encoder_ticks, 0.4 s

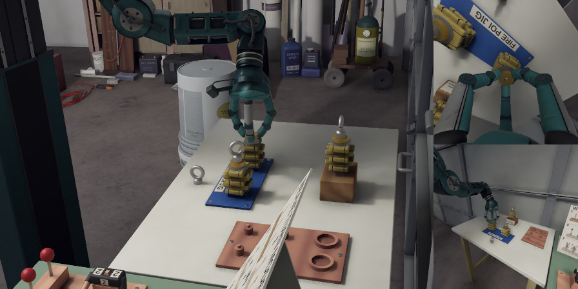R joints -28 26 63 -40 -93 -84, 495 143 96, 1 1 -100, -36 93 0, 23, tips 0 -19 152, 18 10 152, -18 10 152. Torso joints 824. Base. Camera 1071 -977 647, -47 78 -42, 87 49 -5
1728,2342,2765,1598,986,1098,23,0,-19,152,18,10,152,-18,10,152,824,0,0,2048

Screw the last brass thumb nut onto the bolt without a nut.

1774,2507,2459,1795,801,1657,8,1,-10,148,4,2,145,-4,6,147,824,0,0,2048
